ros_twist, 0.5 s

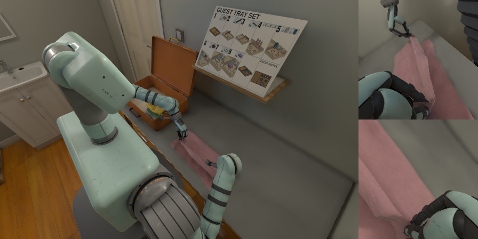R 335 -187 75, -34 -4 -94, 93 10 -34, 0, tips 19 39 103, 18 48 107, 3 39 103. L 350 143 74, -20 -4 -98, -21 98 1, 0, tips 15 -41 102, 20 -50 107, 4 -44 105. Base. Camera 3 -339 836, 41 56 -72, 76 -64 -7

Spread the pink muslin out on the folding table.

right_twist: {linear: {x: 0.020, y: -0.001, z: -0.038}, angular: {x: 0.03, y: -0.12, z: -0.02}}
right_gripper: {position: 0.000}
right_thumb: {thumb_x: 0.000, thumb_y: 0.000, thumb_z: 0.000}
right_index: {index_x: 0.000, index_y: 0.000, index_z: 0.000}
right_middle: {middle_x: 0.000, middle_y: 0.000, middle_z: 0.000}
left_twist: {linear: {x: 0.022, y: 0.002, z: -0.038}, angular: {x: 0.00, y: -0.15, z: -0.07}}
left_gripper: {position: 0.000}
left_thumb: {thumb_x: 0.000, thumb_y: 0.000, thumb_z: 0.000}
left_index: {index_x: 0.000, index_y: 0.000, index_z: 0.000}
left_middle: {middle_x: 0.000, middle_y: 0.000, middle_z: 0.000}
cmd_vel: {linear: {x: 0.000, y: 0.000}, angular: {z: 0.000}}
